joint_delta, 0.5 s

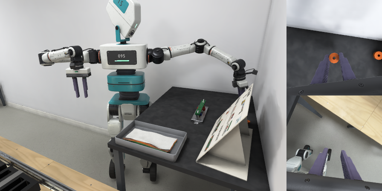R joints 94 51 -80 120 99 -100 67, 382 -204 183, 0 -1 -100, 4 -100 1, 40. L joints 48 108 -76 71 -85 62 -126, 187 808 77, -5 28 -96, 100 -5 -7, 29. Torso joints 393. Base. Camera 1315 287 538, -93 -12 -35, -11 99 -3

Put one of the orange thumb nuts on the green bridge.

L475542540595492556761490
